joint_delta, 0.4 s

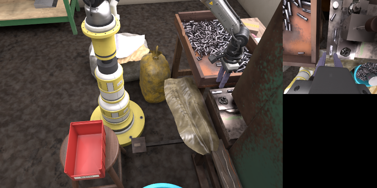R joints -14 58 15 57 0 50 -31, 564 144 737, 0 0 -100, 71 -70 0, 24. Camera 672 -551 1424, -39 49 -78, 79 62 0

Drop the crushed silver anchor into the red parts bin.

R499507501495500493503500
